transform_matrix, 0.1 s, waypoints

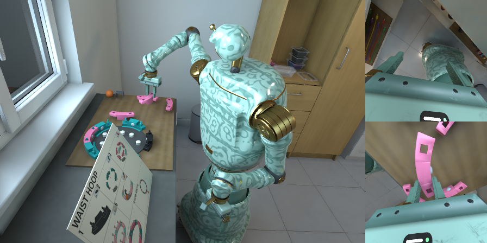R 274 -481 913, 0 0 -100, 70 -71 0, 29. L 254 237 692, 0 0 -100, 0 -100 0, 110. Base. Camera 697 665 1533, -42 -73 -54, -89 45 8
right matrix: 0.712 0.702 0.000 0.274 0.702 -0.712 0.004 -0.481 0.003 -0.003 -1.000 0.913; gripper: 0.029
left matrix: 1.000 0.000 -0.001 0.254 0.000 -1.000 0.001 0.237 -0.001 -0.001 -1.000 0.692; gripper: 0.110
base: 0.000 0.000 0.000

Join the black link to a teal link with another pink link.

right matrix: 0.371 0.928 0.000 0.314 0.928 -0.371 0.004 -0.416 0.004 -0.001 -1.000 0.914; gripper: 0.000
left matrix: 1.000 0.000 0.000 0.254 0.000 -1.000 0.000 0.237 0.000 0.000 -1.000 0.692
